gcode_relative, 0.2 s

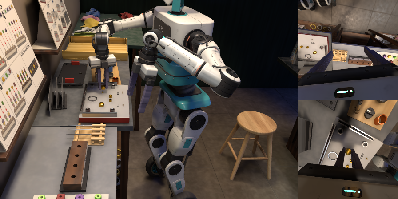R 433 -46 75, -1 0 -100, -100 -3 1, 24. L 396 351 212, 21 0 -98, 0 100 0, 128. Base. Camera 746 1279 806, -35 -79 -51, -93 37 7

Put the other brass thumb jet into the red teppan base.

T1 G91 G1 X0.8 Y2.6 Z-1.5 A0.0 B0.0 C0.7 S0.0
